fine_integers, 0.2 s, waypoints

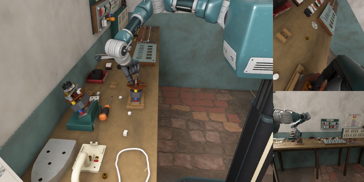R 458 -193 910, -26 2 -96, -9 -100 0, 1, tips 15 32 125, 17 52 126, 6 45 63, -10 43 56, -22 42 51. Base. Camera 346 686 1375, 9 -86 -51, -99 -10 0
45773,-19293,91036,-30996,1413,4180,131,1478,3224,12486,1655,5232,12577,647,4476,6305,-977,4303,5605,-2199,4202,5088,0,0,0

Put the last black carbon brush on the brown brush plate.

45755,-19288,91083,-30994,1413,4184,1300,1471,2623,12385,1474,6552,12529,647,4326,6855,-977,4053,5955,-2150,4052,5288,1,50,2
